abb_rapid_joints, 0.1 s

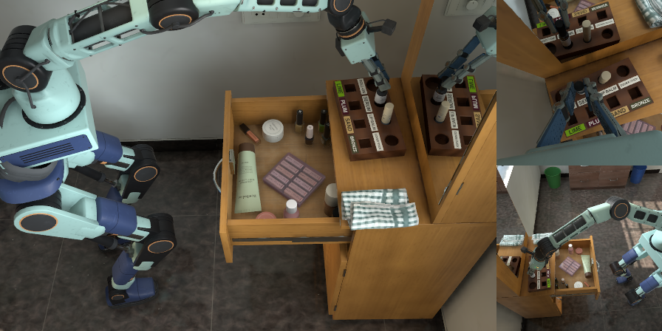R joints 22 62 31 55 131 -43 38, 811 -150 863, 46 -20 -87, -38 -93 1, 19. Torso joints 290. Base. Camera 281 -912 1817, 12 55 -83, 95 -30 -6
MoveAbsJ [21.8,62.4,30.6,55.3,131.1,-43.4,38.5], vmax, fine, tool0;
g_MoveTo 19.2;
Set_torso [290.2];
Set_base [0.0,0.0,0.0];

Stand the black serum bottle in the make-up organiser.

MoveAbsJ [21.6,62.9,30.5,54.8,131.0,-43.4,38.5], vmax, fine, tool0;
g_MoveTo 10.8;
Set_base [0.2,0.0,0.0];
